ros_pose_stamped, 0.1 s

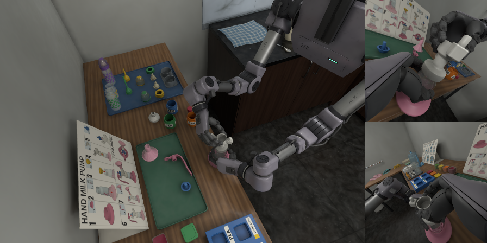R 551 -22 988, -39 71 -58, 88 48 0, 34, tips 15 22 124, 23 70 125, 5 71 125, -12 64 121, -32 67 109. L 545 -22 883, -41 -80 -43, -89 46 0, 44, tips 13 -18 124, 23 -76 125, 5 -78 126, -11 -40 61, -27 -37 55. Base. Camera 911 308 1733, -30 -53 -79, -82 57 -7
right_pose: {position: {x: 0.5512, y: -0.0215, z: 0.9882}, orientation: {x: -0.454, y: -0.765, z: -0.234, w: 0.393}}
right_gripper: {position: 0.0336}
right_thumb: {thumb_x: 0.0145, thumb_y: 0.0218, thumb_z: 0.1241}
right_index: {index_x: 0.0225, index_y: 0.0697, index_z: 0.1255}
right_middle: {middle_x: 0.0050, middle_y: 0.0710, middle_z: 0.1250}
right_ring: {ring_x: -0.0123, ring_y: 0.0637, ring_z: 0.1212}
right_little: {little_x: -0.0322, little_y: 0.0666, little_z: 0.1088}
left_pose: {position: {x: 0.5452, y: -0.0222, z: 0.8830}, orientation: {x: 0.441, y: -0.721, z: 0.279, w: 0.457}}
left_gripper: {position: 0.0442}
left_thumb: {thumb_x: 0.0134, thumb_y: -0.0178, thumb_z: 0.1239}
left_index: {index_x: 0.0231, index_y: -0.0760, index_z: 0.1253}
left_middle: {middle_x: 0.0050, middle_y: -0.0782, middle_z: 0.1255}
left_ring: {ring_x: -0.0114, ring_y: -0.0402, ring_z: 0.0609}
left_little: {little_x: -0.0270, little_y: -0.0372, little_z: 0.0551}
base: {forward: 0.0000, left: 0.0000, turn_left: 0.000}

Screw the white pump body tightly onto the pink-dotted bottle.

right_pose: {position: {x: 0.5504, y: -0.0218, z: 0.9883}, orientation: {x: -0.534, y: -0.711, z: -0.276, w: 0.365}}
right_gripper: {position: 0.0190}
right_thumb: {thumb_x: 0.0202, thumb_y: 0.0659, thumb_z: 0.1051}
right_index: {index_x: 0.0206, index_y: 0.0438, index_z: 0.1160}
right_middle: {middle_x: 0.0050, middle_y: 0.0551, middle_z: 0.1191}
right_ring: {ring_x: -0.0122, ring_y: 0.0584, ring_z: 0.1194}
right_little: {little_x: -0.0351, little_y: 0.0633, little_z: 0.1082}
left_pose: {position: {x: 0.5460, y: -0.0219, z: 0.8831}, orientation: {x: 0.494, y: -0.684, z: 0.316, w: 0.434}}
left_gripper: {position: 0.0314}
left_thumb: {thumb_x: 0.0139, thumb_y: -0.0233, thumb_z: 0.1234}
left_index: {index_x: 0.0231, index_y: -0.0739, index_z: 0.1253}
left_middle: {middle_x: 0.0050, middle_y: -0.0757, middle_z: 0.1250}
left_ring: {ring_x: -0.0114, ring_y: -0.0402, ring_z: 0.0625}
left_little: {little_x: -0.0270, little_y: -0.0372, little_z: 0.0563}
